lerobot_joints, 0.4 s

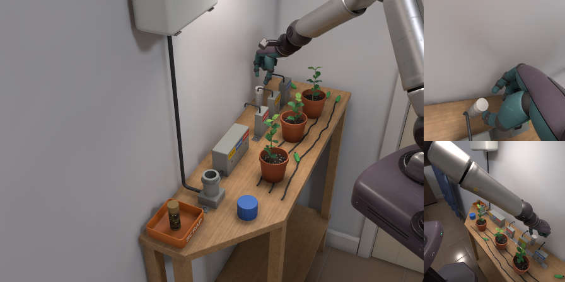R joints 7 40 5 88 14 10 -9, 694 -4 123, 10 13 -99, 99 -11 9, 22, tips 15 21 124, 15 73 125, 6 43 74, -10 40 66, -22 40 59. Torso joints 688. Camera -359 847 851, 69 -42 -59, -55 -84 -4
{"j1.pos": 7.1, "j2.pos": 39.9, "j3.pos": 4.6, "j4.pos": 88.4, "j5.pos": 14.3, "j6.pos": 9.8, "j7.pos": -9.4, "grip.pos": 23, "thumb_x.pos": 15.1, "thumb_y.pos": 20.7, "thumb_z.pos": 124.4, "index_x.pos": 15.1, "index_y.pos": 72.8, "index_z.pos": 125.3, "middle_x.pos": 6.5, "middle_y.pos": 43.5, "middle_z.pos": 73.9, "ring_x.pos": -9.8, "ring_y.pos": 40.2, "ring_z.pos": 66.5, "little_x.pos": -21.6, "little_y.pos": 39.6, "little_z.pos": 59.0, "t1.pos": 688.3}

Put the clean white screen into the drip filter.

{"j1.pos": 7.3, "j2.pos": 42.7, "j3.pos": 5.3, "j4.pos": 88.0, "j5.pos": 14.3, "j6.pos": 7.2, "j7.pos": -9.7, "grip.pos": 24, "thumb_x.pos": 15.2, "thumb_y.pos": 20.5, "thumb_z.pos": 124.4, "index_x.pos": 15.0, "index_y.pos": 73.0, "index_z.pos": 125.3, "middle_x.pos": 6.5, "middle_y.pos": 43.7, "middle_z.pos": 73.3, "ring_x.pos": -9.8, "ring_y.pos": 39.5, "ring_z.pos": 65.9, "little_x.pos": -21.4, "little_y.pos": 39.6, "little_z.pos": 59.0, "t1.pos": 688.3}
